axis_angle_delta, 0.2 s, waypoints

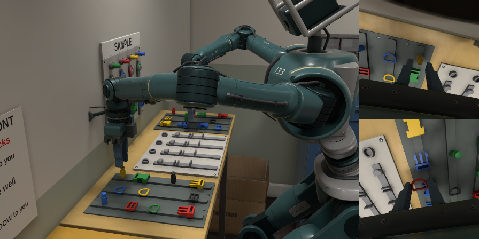R 429 -216 62, -1 -1 -100, 0 -100 1, 34. L 544 234 62, 0 0 -100, 0 -100 0, 29. Base. Camera 170 1119 503, 21 -92 -32, -98 -22 -1

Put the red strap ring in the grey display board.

right position: 1.0 5.7 0.0; rotation: 0.88 -0.47 0.03 0.4; gripper: 2.3
left position: 0.0 0.0 0.0; rotation: 0.61 0.71 -0.34 0.1
base: 0.0 0.0 0.0
